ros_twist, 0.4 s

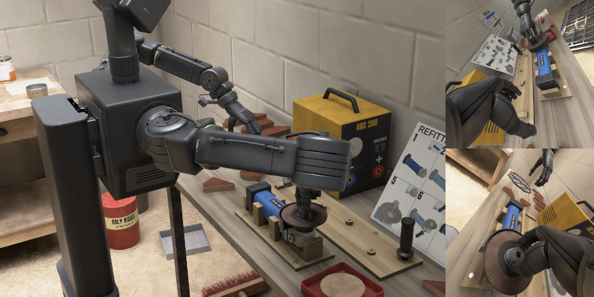R 418 -163 124, -1 -2 -100, 34 94 -3, 22, tips 14 24 104, 20 59 105, 5 58 104, -9 35 48, -18 35 43. L 436 193 180, 0 0 -100, -50 87 0, 62, tips 13 -2 104, 17 -76 105, 3 -77 105, -10 -77 102, -23 -76 91. Base. Camera -284 -1181 856, 39 82 -41, 89 -45 -5

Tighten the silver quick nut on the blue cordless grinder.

right_twist: {linear: {x: 0.001, y: 0.002, z: 0.000}, angular: {x: -0.01, y: -0.01, z: -1.78}}
right_gripper: {position: 0.007}
right_thumb: {thumb_x: -0.001, thumb_y: -0.002, thumb_z: 0.002}
right_index: {index_x: 0.000, index_y: 0.000, index_z: 0.000}
right_middle: {middle_x: 0.000, middle_y: 0.000, middle_z: 0.000}
right_ring: {ring_x: 0.000, ring_y: 0.000, ring_z: 0.000}
right_little: {little_x: 0.000, little_y: 0.000, little_z: 0.000}
left_twist: {linear: {x: 0.001, y: -0.001, z: 0.000}, angular: {x: 0.00, y: 0.00, z: 0.00}}
left_gripper: {position: 0.062}
left_thumb: {thumb_x: 0.000, thumb_y: 0.000, thumb_z: 0.000}
left_index: {index_x: 0.000, index_y: 0.000, index_z: 0.000}
left_middle: {middle_x: 0.000, middle_y: 0.000, middle_z: 0.000}
left_ring: {ring_x: 0.000, ring_y: 0.000, ring_z: 0.000}
left_little: {little_x: 0.000, little_y: 0.000, little_z: 0.000}
cmd_vel: {linear: {x: 0.000, y: 0.000}, angular: {z: 0.000}}
